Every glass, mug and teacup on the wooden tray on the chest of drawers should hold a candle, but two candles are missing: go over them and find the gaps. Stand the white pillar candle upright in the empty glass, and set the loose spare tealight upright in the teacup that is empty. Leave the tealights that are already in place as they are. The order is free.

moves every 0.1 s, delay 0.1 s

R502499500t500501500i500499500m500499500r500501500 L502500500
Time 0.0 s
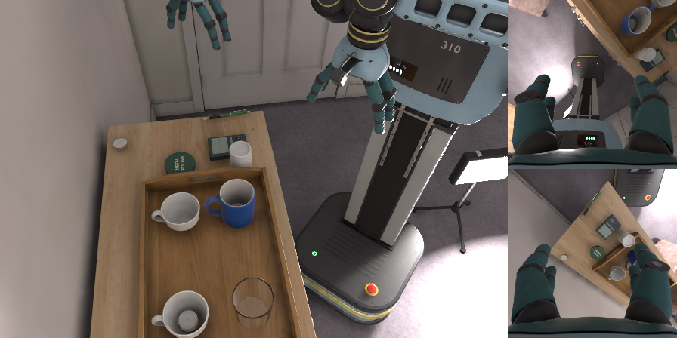C552 R468635454500600500580500441112t519434631i519566631m481566631r481434631e511589517 L541627386500600500420500559112t519566631i519434631m481434631r481566631e611578356

R497503499499501501500t500512500i500488500m500488500r500512500
R490510498498503502500
R480520496497506504500t500511500i500489500m500489500r500511500
R470529495496509506500t500511499i500490499m500490499r500510499
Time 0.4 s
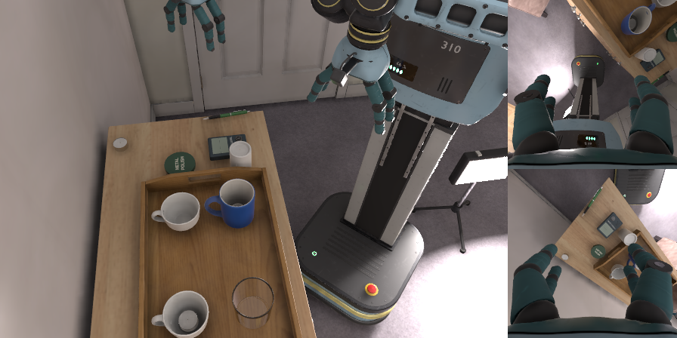C552 R466637454499600499579500439094t519445631i519556632m481556632r481444632e511589517 L541627386500600500420500559112t519566631i519434631m481434631r481566631e611578356

R463535493495511508500t500511500i500489500m500489500r500511500
R458539492494513509500t500511500i500489500m500489500r500511500
R457541492494513510500t500511500i500489500m500489500r500511500
R456542492494513510500t500505500i500491500m500491500r500509500
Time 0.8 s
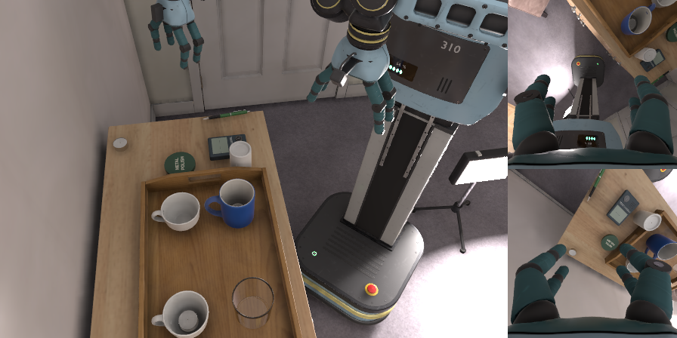C552 R453649451491599494571502429070t519458631i519544631m481544631r481456631e506592515 L541627386500600500420500559112t519566631i519434631m481434631r481566631e611578356

R455543491494513510500t500504500i500496500m500496500r500504500 L502499501
R455543491493514510500t500501500i500499500m500499500r500501500
R454543491493514511500t500507499i500491499m500491499r500509499
R455542491493514511500t500501500i500499500m500499500r500501500
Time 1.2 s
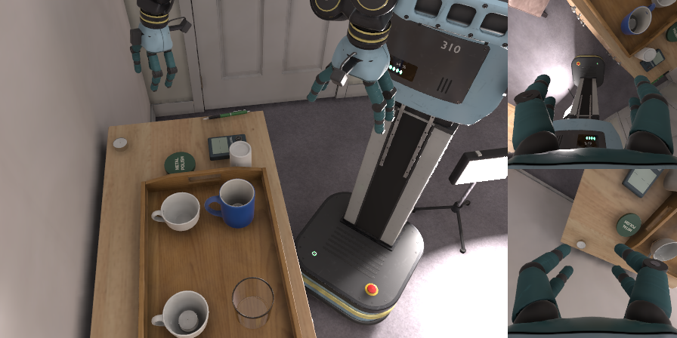C552 R437664448481597489559503419059t519463631i519538631m481538631r481462631e499597512 L541627386500600500420500559112t519566631i519434631m481434631r481566631e611578356

R455543492494514511500t500507499i500489499m500489499r500511499
R457544492494513510500t500498500i500502500m500502500r500498500
R459547492493513510500
R462549492493514511500
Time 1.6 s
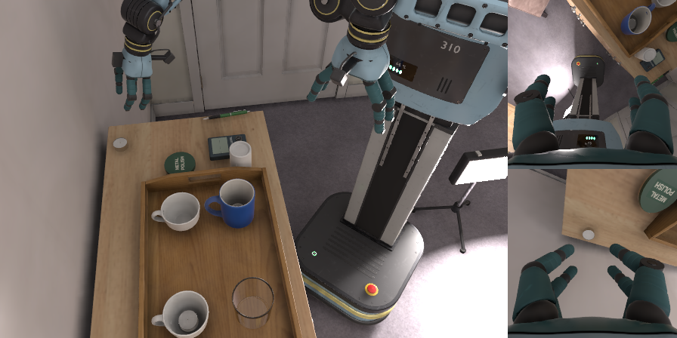C552 R422678445469594487545502411049t519467631i519532631m481532631r481468631e491607507 L541627386500600500420500559112t519566631i519434631m481434631r481566631e611578356

R467550493494512510500
R473549494496509508500
R480543495498506505500
R487534496
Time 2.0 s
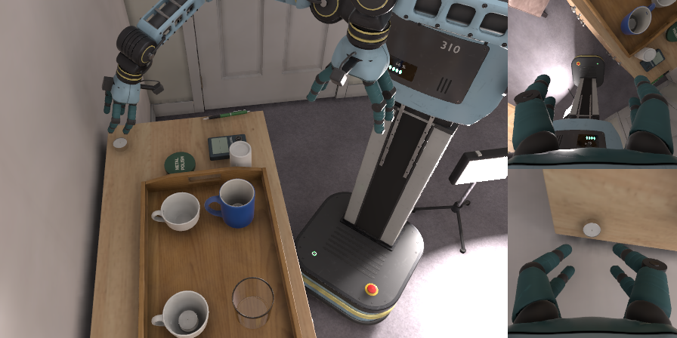C552 R410695442459590485534500406055t519464631i519536631m481536631r481464631e486625504 L541627386500600500420500559112t519566631i519434631m481434631r481566631e611578356

R494522498
hold
hold
hold
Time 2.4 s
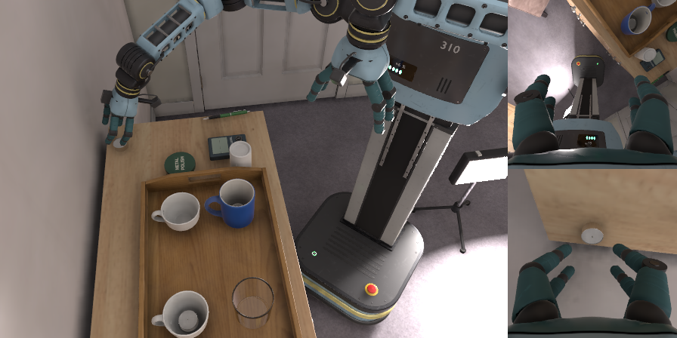C552 R407703441457589486532500405055t519464631i519536631m481536631r481464631e485635501 L541627386500600500420500559112t519566631i519434631m481434631r481566631e611578356

R501499500
hold
hold
R499506500
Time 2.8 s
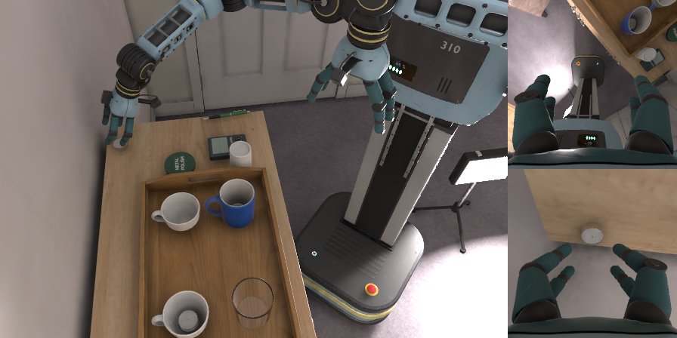C552 R407703441457589486532500405055t519464631i519536631m481536631r481464631e485635500 L541627386500600500420500559112t519566631i519434631m481434631r481566631e611578356

R498513499
R497519498
R496520498
R497518498
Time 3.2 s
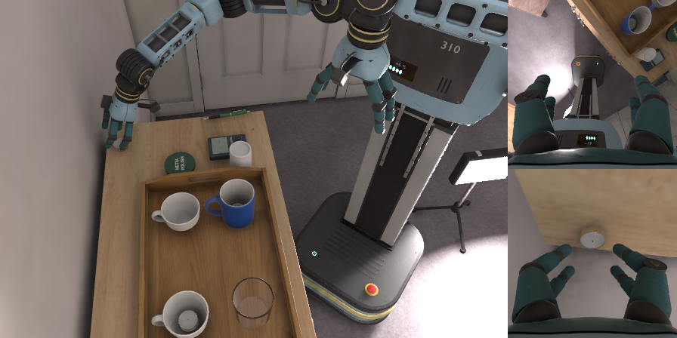C552 R406707441457589486532500405055t519464631i519536631m481536631r481464631e485638499 L541627386500600500420500559112t519566631i519434631m481434631r481566631e611578356

R498514499
hold
R501503500
hold
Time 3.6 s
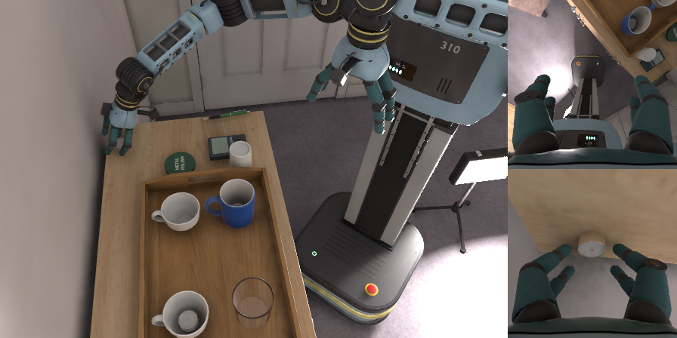C552 R405712440457589486532500405055t519464631i519536631m481536631r481464631e485643497 L541627386500600500420500559112t519566631i519434631m481434631r481566631e611578356

hold
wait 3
R503498501
R503497501
hold
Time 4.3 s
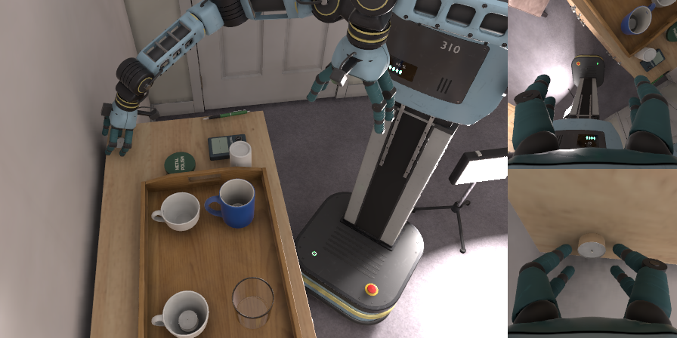C552 R405712440457589486532500405055t519464631i519536631m481536631r481464631e485643496 L541627386500600500420500559112t519566631i519434631m481434631r481566631e611578356

R502498501499500500500
hold
R501499500
hold
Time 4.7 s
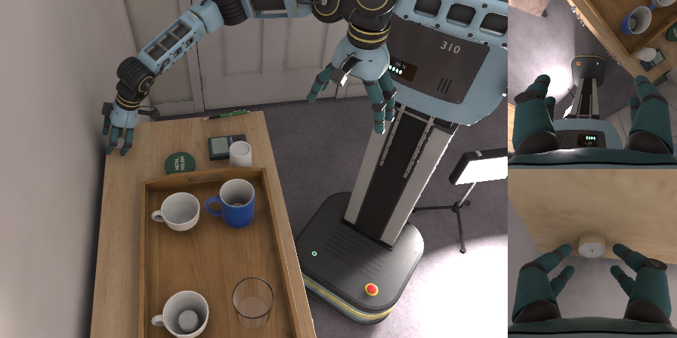C552 R405712441457589485532500405055t519464631i519536631m481536631r481464631e485642497 L541627386500600500420500559112t519566631i519434631m481434631r481566631e611578356

Rt500512500i500488500m500488500r500512500
hold
Rt500512500i500488500m500488500r500512500
Rt500512500i500488500m500488500r500512500
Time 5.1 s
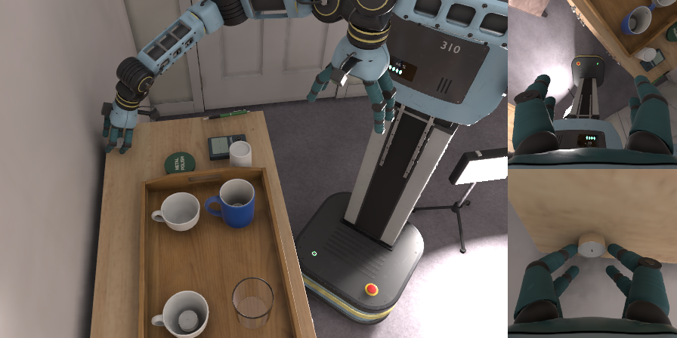C552 R405712440457589485532499405037t519474631i519527631m481527631r481473631e485643497 L541627386500600500420500559112t519566631i519434631m481434631r481566631e611578356

Rt500501500i500498500m500493500r500507500
Rt500502499i500493498m500496499r500504499
Rt500505497i500487495m500494497r500506497
Rt500509497i500485495m500492496r500508496
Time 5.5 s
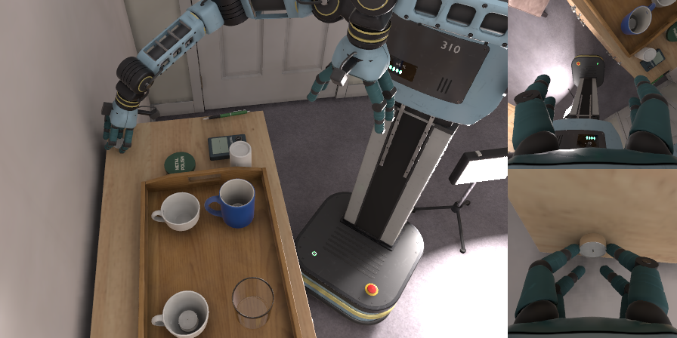C552 R405712440457589485532499405034t519475631i519526632m481519631r481481631e485643497 L541627386500600500420500559112t519566631i519434631m481434631r481566631e611578356

Ri500487496
Rt500511497i500485496m500494498r500506498
hold
hold
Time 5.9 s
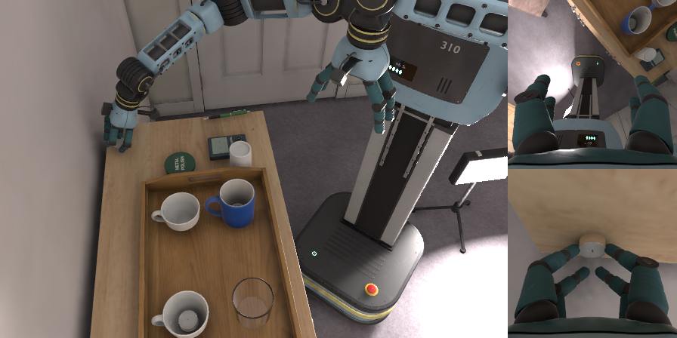C552 R405712440457589485532499405032t519476631i519525631m481511627r481489627e485643497 L541627386500600500420500559112t519566631i519434631m481434631r481566631e611578356

hold
R502487500
R502474500
R502456500
R503445499500498500500
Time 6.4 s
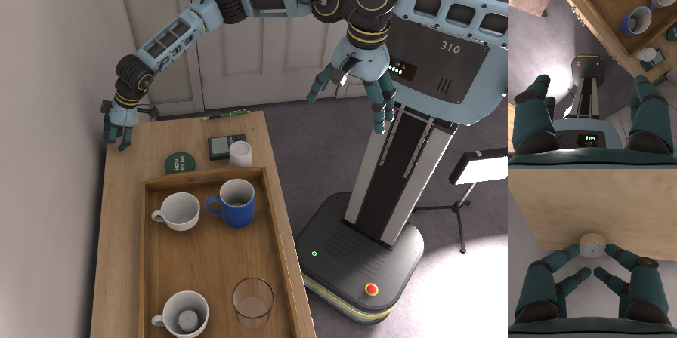C552 R405709440457589485532499405032t519476631i519525631m481510627r481490627e485641498 L541627386500600500420500559112t519566631i519434631m481434631r481566631e611578356

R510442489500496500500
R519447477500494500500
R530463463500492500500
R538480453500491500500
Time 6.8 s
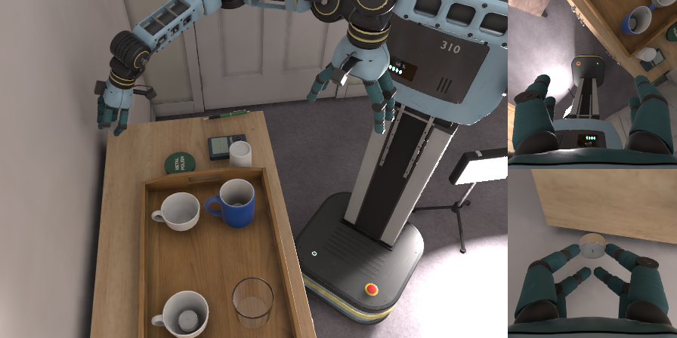C552 R408691437457589484535500406032t519476631i519525631m481510627r481490627e485633500 L541627386500600500420500559112t519566631i519434631m481434631r481566631e611578356

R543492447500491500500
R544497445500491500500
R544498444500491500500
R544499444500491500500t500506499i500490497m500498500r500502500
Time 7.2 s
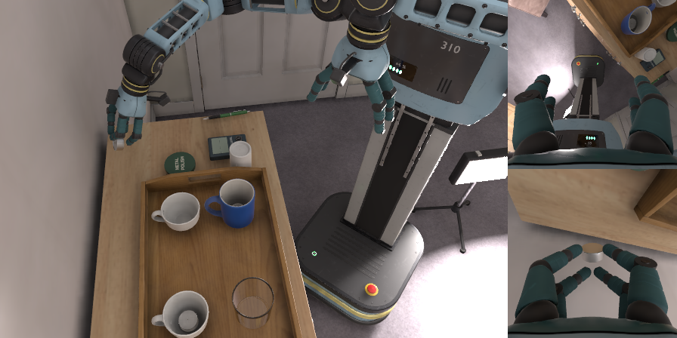C552 R420686421459589480544500410018t519483629i519517629m481510627r481490627e484637497 L541627386500600500420500559112t519566631i519434631m481434631r481566631e611578356

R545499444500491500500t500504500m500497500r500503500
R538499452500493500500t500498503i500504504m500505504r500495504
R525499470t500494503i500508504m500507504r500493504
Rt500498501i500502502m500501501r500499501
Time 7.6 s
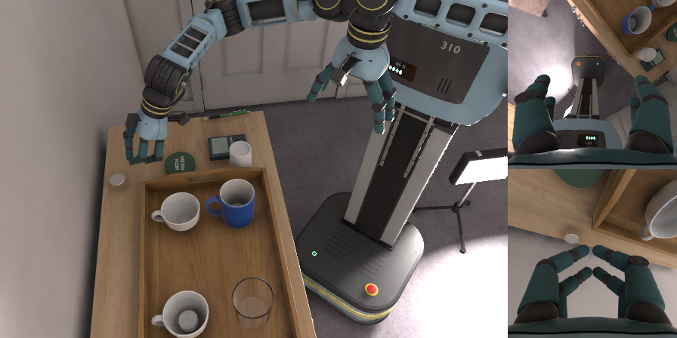C552 R435686402461589477553501415005t519488629i519509627m481509628r481491628e483647487 L541627386500600500420500559112t519566631i519434631m481434631r481566631e611578356

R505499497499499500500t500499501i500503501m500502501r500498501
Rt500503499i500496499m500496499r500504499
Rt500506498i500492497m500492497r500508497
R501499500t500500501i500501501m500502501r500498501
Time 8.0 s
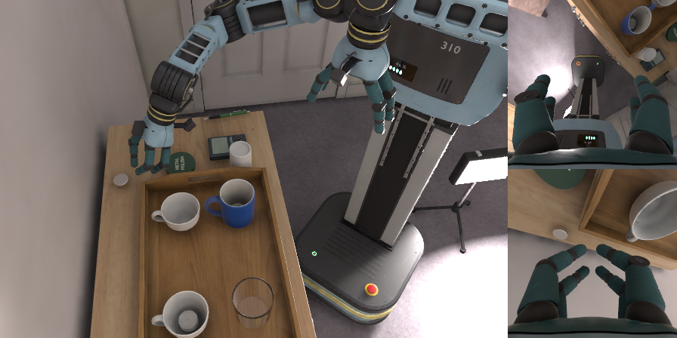C552 R437686399462589475554500416012t519485631i519513630m481512630r481488630e483648485 L541627386500600500420500559112t519566631i519434631m481434631r481566631e611578356

Rt500500501i500500501m500500501r500500501
Rt500498501i500505502m500506502r500494502
R499501502500501499500t500491500i500512501m500512501r500488501
R492506505502505496500t500483501i500519501m500519501r500481501
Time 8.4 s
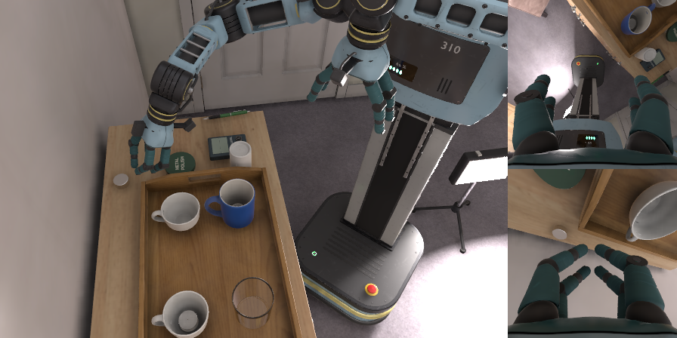C552 R437686399462589475554500416009t519487631i519511630m481511630r481489630e483648485 L541627386500600500420500559112t519566631i519434631m481434631r481566631e611578356

R485513509503509492500t500485500
R478519512504513489500t500491500r500489500
R474522513505515487500m500505500
R472524514505516487500
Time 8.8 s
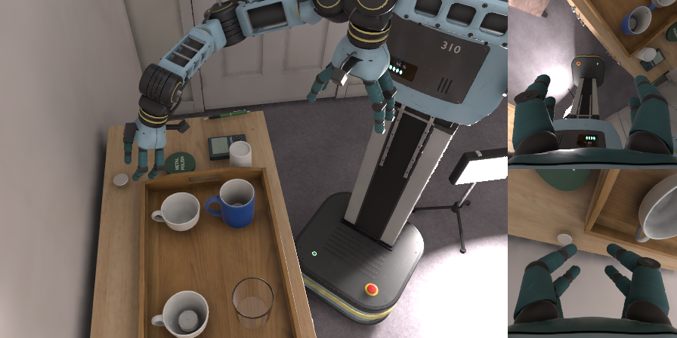C552 R433690401467592481547498412042t519471631i519529631m481528631r481472631e482649481 L541627386500600500420500559112t519566631i519434631m481434631r481566631e611578356

R471525515505517486500
R471525516505517487500
R472524515506516487500
R476520513505514489500
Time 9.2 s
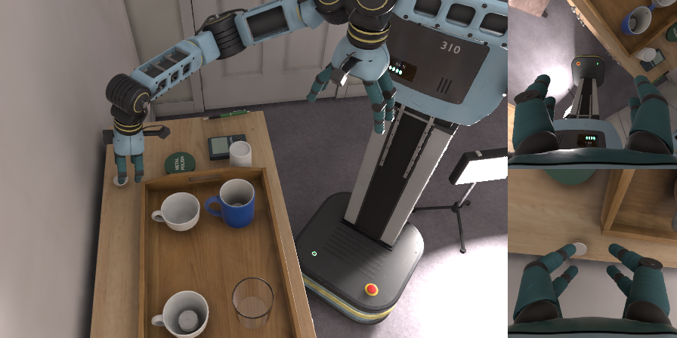C552 R423699406480598491529497404044t519470631i519530631m481530631r481470631e482651471 L541627386500600500420500559112t519566631i519434631m481434631r481566631e611578356

R483515510504511492500
R491508506
R497503503502503499500
hold
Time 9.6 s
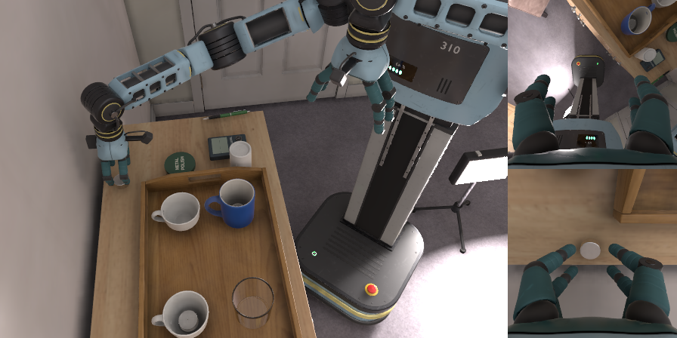C552 R416705410491600498516499401044t519470631i519530631m481530631r481469631e481648459 L541627386500600500420500559112t519566631i519434631m481434631r481566631e611578356

hold
R502499501500500500500
hold
hold
R501504501
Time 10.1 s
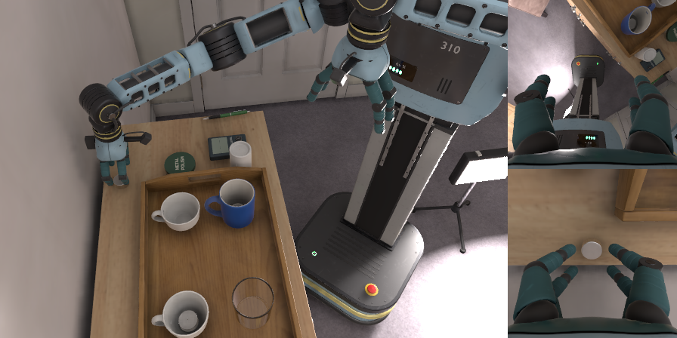C552 R415705410492600499515500401044t519470631i519530631m481530631r481469631e481648457 L541627386500600500420500559112t519566631i519434631m481434631r481566631e611578356

R501510501
R501517501
R501520501
R501519501
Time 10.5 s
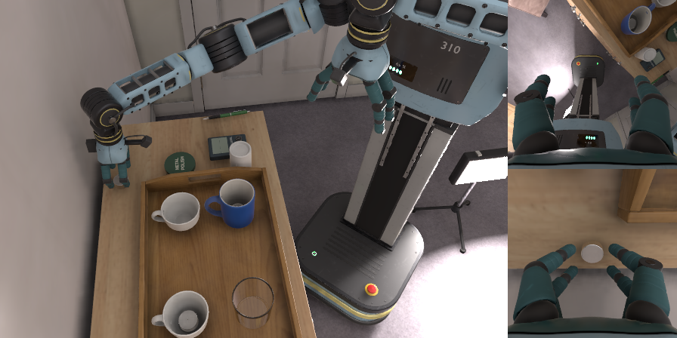C552 R415709410492600499515500401044t519470631i519530631m481530631r481469631e482648456 L541627386500600500420500559112t519566631i519434631m481434631r481566631e611578356

R501515501
R501509501
hold
hold
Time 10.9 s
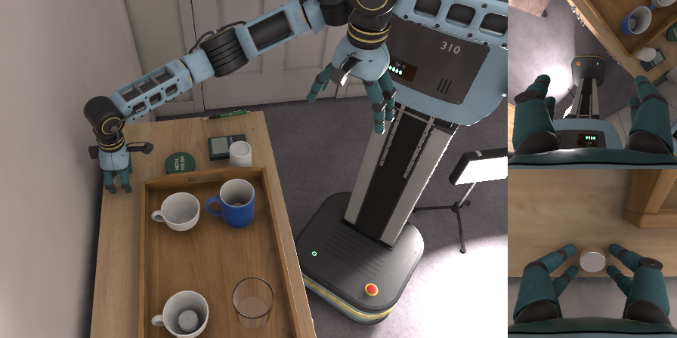C552 R415715410492600499515500401044t519470631i519530631m481530631r481469631e483649454 L541627386500600500420500559112t519566631i519434631m481434631r481566631e611578356

hold
R502500500
hold
Rt500508500i500492500m500491500r500508500
R502499501t500512500i500488500m500488500r500512500
Rt500512500i500488500m500488500r500512500
Rt500508500i500488500m500494500r500511500
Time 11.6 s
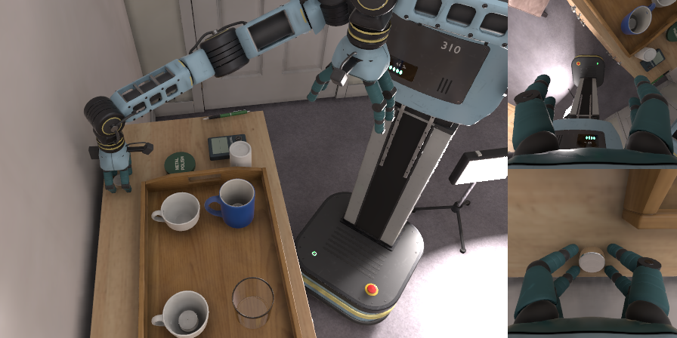C552 R415715410492600499515500401034t519476631i519526631m481524631r481475631e483649454 L541627386500600500420500559112t519566631i519434631m481434631r481566631e611578356

R502499501t500505500i500495500m500494500r500505500
Rt500500499i500495500m500499500r500502500
Rt500503499i500495498m500494498r500504498
Rt500506498i500490496m500489496r500510496
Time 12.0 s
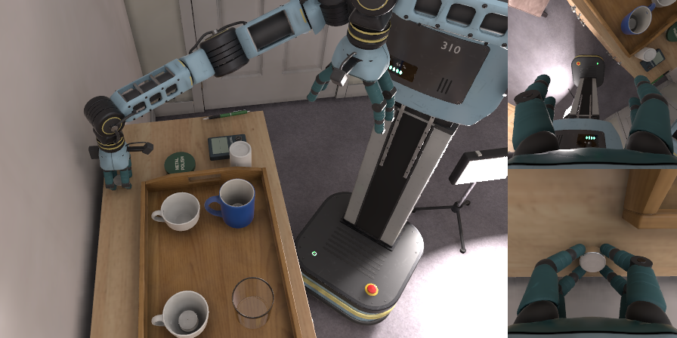C552 R415714410492600499515500401019t519483631i519518632m481519632r481482632e483649454 L541627386500600500420500559112t519566631i519434631m481434631r481566631e611578356

Rt500509497i500487495m500485494r500514495
Rm500487495r500513495
hold
hold
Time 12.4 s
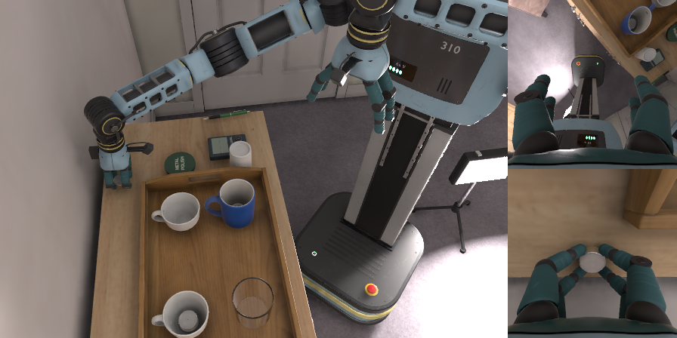C552 R415715410492600499515500401015t519485630i519516631m481516631r481484631e483649454 L541627386500600500420500559112t519566631i519434631m481434631r481566631e611578356

R502487501 L499504493504500505500t500492500i500508500m500508500r500491500
R503474501 L495508485507499509500t500488500i500512500m500512500r500488500
R504457501 L492511478511499514500t500488500i500512500m500512500r500488500
R505446502 L491513474512498516500t500489500i500511500m500511500r500489500
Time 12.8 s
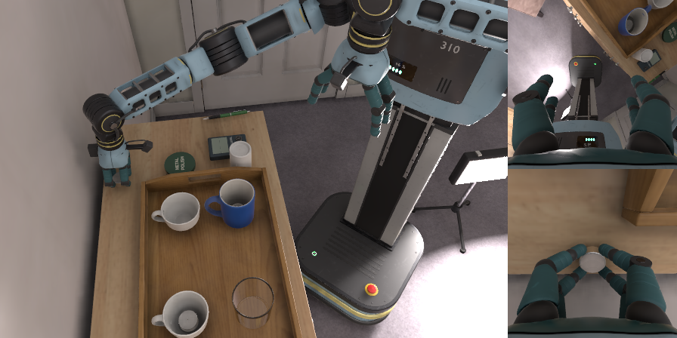C552 R415711411492600499515500401015t519485630i519516631m481516631r481484631e482649456 L540628385496600504420495559103t519559631i519440631m481440631r481559632e613580353

R506439502499500500500 L490513473513498517500t500489500i500511500m500511500r500489500
R506436503 L490514473513498517500t500489500i500511500m500511500r500489500
R506436503494499497500 L489514474513499517500t500489500i500511500m500511500r500489500
R507438503490498495500 L489515474513499517500t500495500i500511500m500511500r500489500
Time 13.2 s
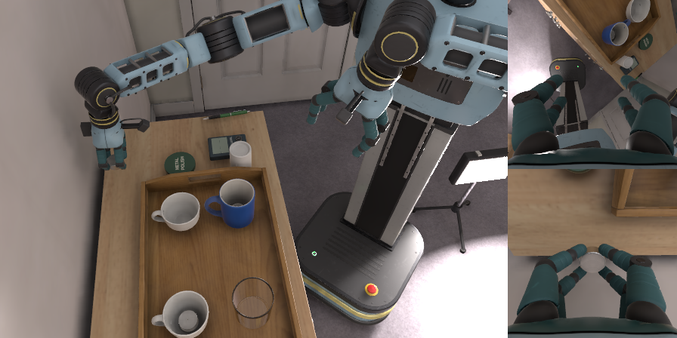C552 R416693411491600498515500401015t519485630i519516631m481516631r481484631e480645461 L535633376478596518422471555076t519545631i519453631m481453631r481547631e621587343

R511441499484497493500 L489515474513499517500t500496500i500504500m500504500r500496500
R517446495481496491500 L489515474513498517500t500496500i500504500m500504500r500496500
R527455487479496490500 L489515474513498517500i500505499m500505499r500495499
R536465481478495490500e502509513 L489515474513498517500t500488498i500518497m500518497r500482497
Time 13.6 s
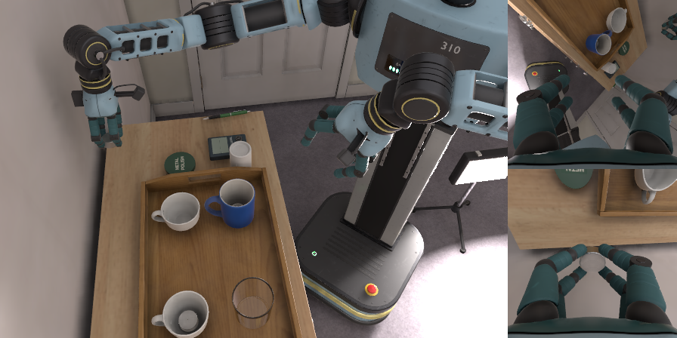C552 R419673410498599483517484403015t519485630i519516631m481516631r481484631e478640466 L531638368460586531429449548061t519538631i519461631m481461631r481538631e628598336

R543478475478495490500 L489515473513498517500t500496499i500506499m500506499r500494499e516534488
R546488472478495490500 L489515473513499517500t500502500i500497500m500497500r500503500
R548495471478496490500 L489515474513499517500i500492501m500492501r500508501
R549498470478495490500 L489515474514498517500
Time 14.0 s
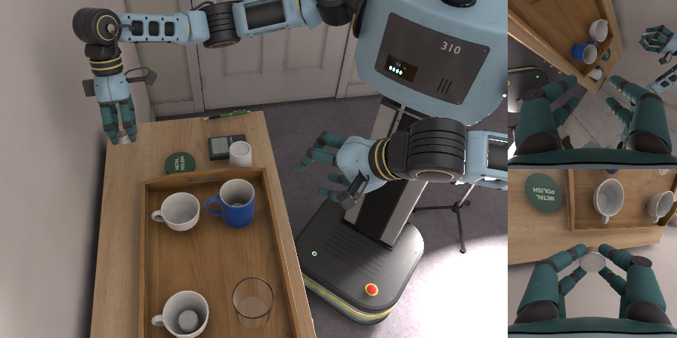C552 R432664402509591460519459411015t519485630i519516631m481516631r481484631e479644472 L526642359444571543440430538046t519532630i519470630m481470630r481530630e633609331

R549500470477495490500e513530510 L489516474514498517500
R549500469477495489500 L489516474513498517500
R549500469477495489500 L489516473513498517500
R549501469477495489500 L488516474513498518500
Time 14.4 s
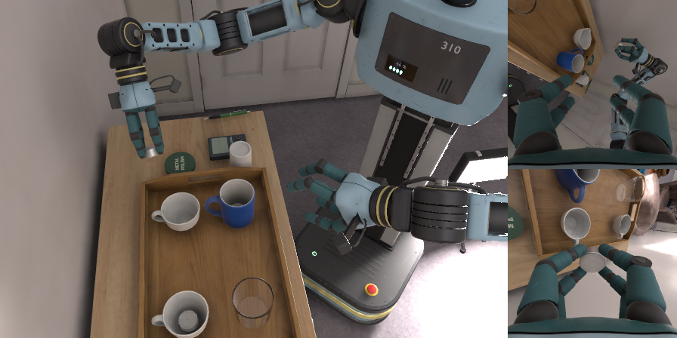C552 R448664392520577440518437425015t519485630i519516631m481516631r481484631e483654476 L521647350432551552454414525056t519536631i519464631m481464631r481535631e636623329

R549501469477495490500 L488516475513498518500
R549501469477495490500e524536495 L487517476513498517500
R549500469478495490500e527536491 L485518479514498517500
R548501469478496490500 L482520483514497517500
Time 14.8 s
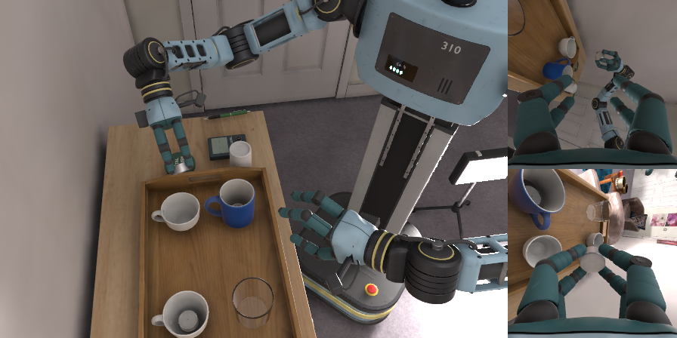C552 R464664381532557424514418444015t519485630i519516631m481516631r481484631e490664477 L517652342423529557472405511056t519536631i519464631m481464631r481535631e633637331

R548501469478496490500 L480521490513497517500
R548502470478496490500 L478522498512497515500
R547501470478495490500 L476521509508498511500
R546501471479495491500 L475520518505499506500
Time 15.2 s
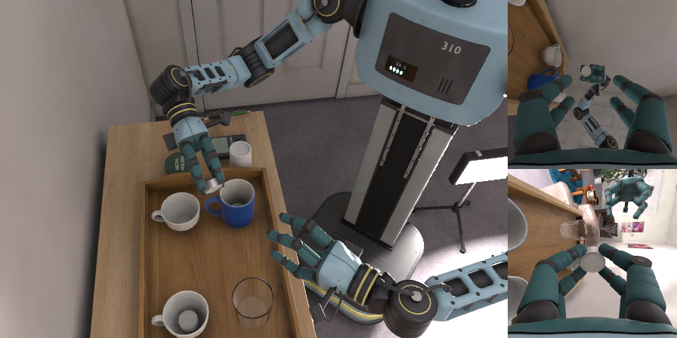C552 R480664370541533415506406467015t519485630i519516631m481516631r481484631e500676474 L510659337418505557491401495056t519536631i519464631m481464631r481535631e625650336

R539501475482496493500e532522480 L479516522
R531501481486498494500 L484512520
R519500489491499496500 L492506514
hold
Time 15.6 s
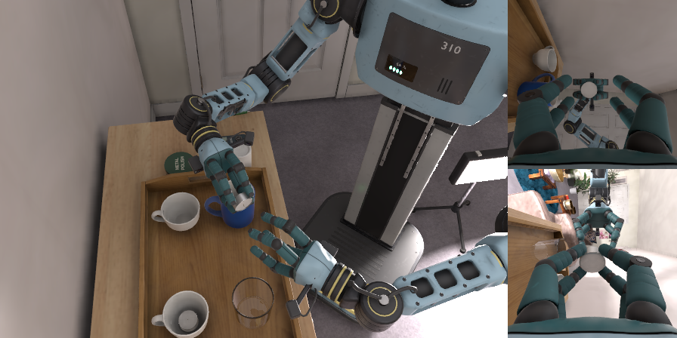C552 R494664361547510412498401488015t519485630i519516631m481516631r481484631e511683468 L502665343418498557496401491056t519536631i519464631m481464631r481535631e618655341

hold
hold
hold
L501499501
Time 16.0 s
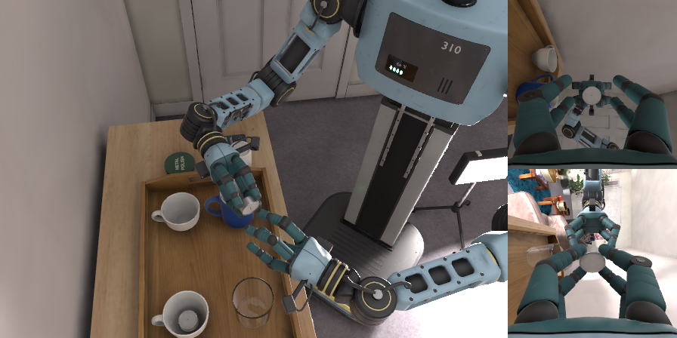C552 R496664360548505412496400492015t519485630i519516631m481516631r481484631e513685467 L501665344418498557496401491056t519536631i519464631m481464631r481535631e617656342

hold
hold
L502498502
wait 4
L497499506
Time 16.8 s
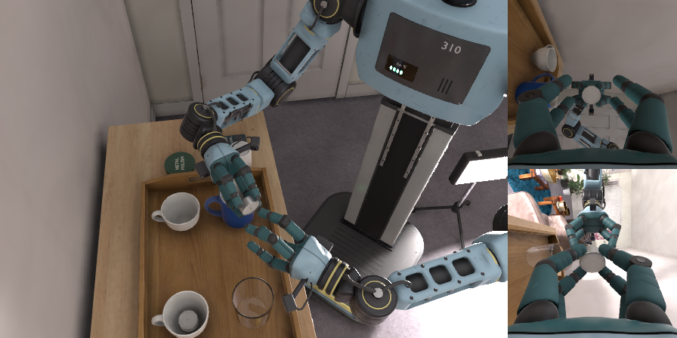C552 R496664360548505412496400492015t519485630i519516631m481516631r481484631e513685467 L501665345418498557496401491056t519536631i519464631m481464631r481535631e617656341

L493499513499500500500
L490499518
Rt499506498i501488495m501488495r501513495 L489498520
L490498517
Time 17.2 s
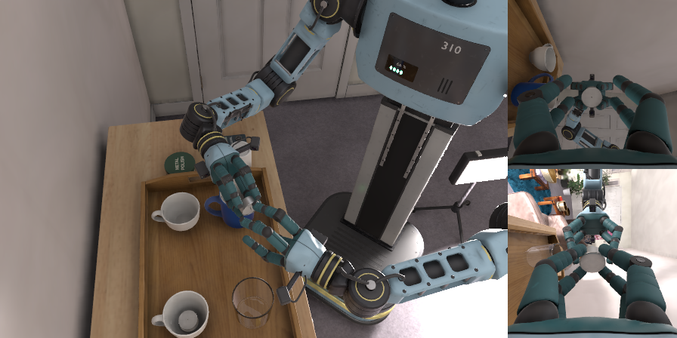C552 R496664360548505412496400492015t519485630i519516631m481516631r481484631e513685467 L499665348418499557496400492056t519536631i519464631m481464631r481535631e616656342

L492498514
L496499509
L499499505
hold
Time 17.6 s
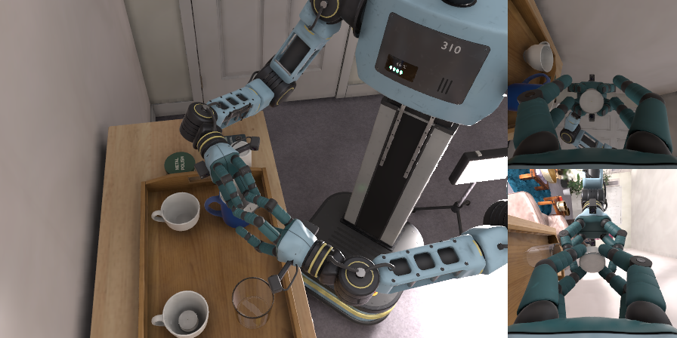C552 R496664360548505412496400492015t519485630i519516630m481516630r481484631e513685467 L496665353418499557496400492056t519536631i519464631m481464631r481535631e614656343

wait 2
Lt500494500i500506500m500506500r500494500
Lt500488500i500512500m500512500r500488500
Lt500488500i500512500m500512500r500488500
Lt500488500i500512500m500512500r500488500
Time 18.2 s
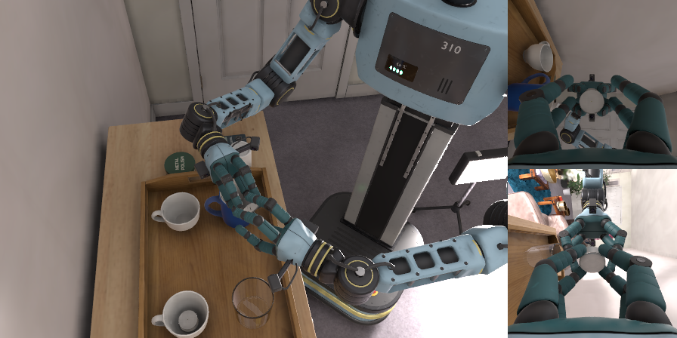C552 R496664360548505412496400492015t519485630i519516630m481516630r481484631e513685467 L496665353418499557496400492046t519531631i519469631m481469631r481531631e614657343

Lt500488500i500512500m500509500r500488500
Lt500499499i500502499m500503499r500497499
Lt500500498i500504498m500508497r500493497
Lt500498498i500506497m500514496r500488496
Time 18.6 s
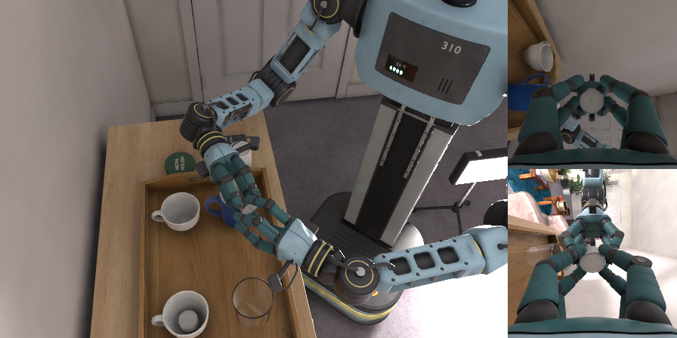C552 R496664360548505412496400492015t519485630i519516630m481516630r481484631e513685467 L496665353418499557496400492020t519518631i519481631m481474632r481524632e614657343

Lt500496498i500508497m500514496r500487496
Lm500514496r500487496
Li500503499
hold
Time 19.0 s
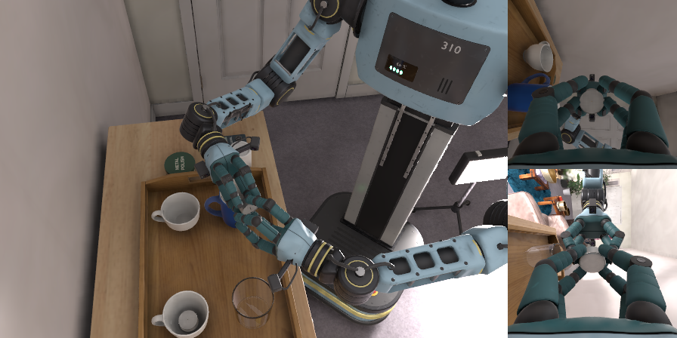C552 R496664360548505412496400492015t519485630i519516630m481516630r481484631e513685467 L496665353418499557496400492013t519516629i519487628m481475631r481524631e614657343

hold
hold
hold
hold
hold
hold
hold
hold
hold
Ri501489496m501489496r501513495
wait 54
Rr501514494
hold
hold
hold
hold
hold
hold
Rt500504499i500492497m500492498r500510496
Rt500501500i500498499m500498499r500503499
Rt500499500i500501500m500501500r500499500
Rt500497500i500503500m500503500r500497500
Rt500494500i500505500m500505500r500495500
Rt500485500i500514500m500514500r500486500
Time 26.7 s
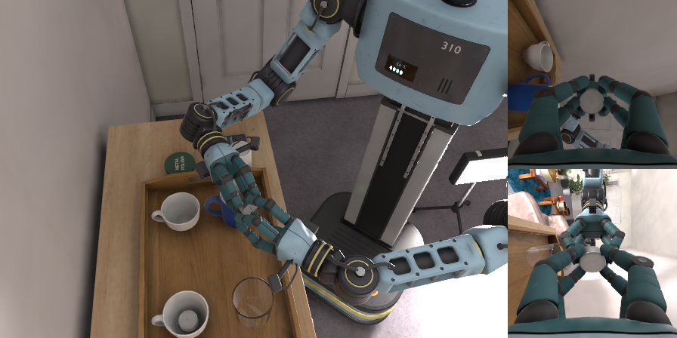C552 R496664360548505412496400492020t519482630i519519631m481519631r481482631e513685467 L496665353418499557496400492012t519516628i519488628m481475631r481524631e614657343

Ri500512500m500513500
Rt500492500i500508500m500508500r500492500
hold
hold
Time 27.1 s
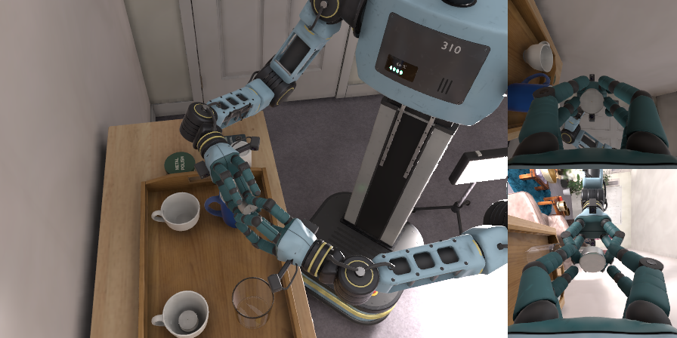C552 R496664360548505412496400492045t519469631i519530631m481531631r481470631e513685467 L496665353418499557496400492012t519516628i519488628m481475631r481524631e614657343

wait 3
R501499501
R499499504 L502500499499501500500
R494499511 L505501494497501499500
R490498518501500501500 L508503490494502498500
R487499521503499503500 L507506490489503496500
R487499520506499505500 L504510494483504495500
